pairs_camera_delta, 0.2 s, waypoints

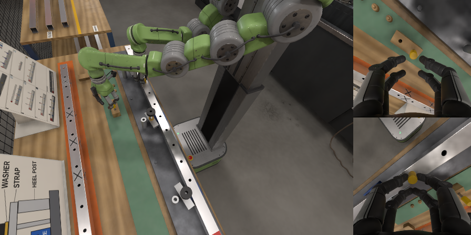R -193 -212 931, -11 59 80, -18 78 -60, 14, tips 18 -14 146, 18 16 146, -18 6 146, -18 -4 146. L -330 -73 816, -8 56 83, 86 46 -23, 27, tips 19 22 147, 18 -21 146, -18 -22 147, -18 22 147. Base. Camera 752, 8 -56 -83

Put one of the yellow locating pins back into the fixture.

R: position x=+0 y=+0 z=+1 grip=-14 thumb thumb_x=+0 thumb_y=-1 thumb_z=+0 index index_x=+0 index_y=-1 index_z=+0 middle middle_x=+0 middle_y=-1 middle_z=+0 ring ring_x=+0 ring_y=+1 ring_z=+0 | L: position x=+0 y=+5 z=+7 grip=+1 thumb thumb_x=+0 thumb_y=+0 thumb_z=+0 index index_x=+0 index_y=+0 index_z=+0 middle middle_x=+0 middle_y=+0 middle_z=-1 ring ring_x=+0 ring_y=+0 ring_z=+0 | base forward=+0 left=+0 turn_left=+0.0
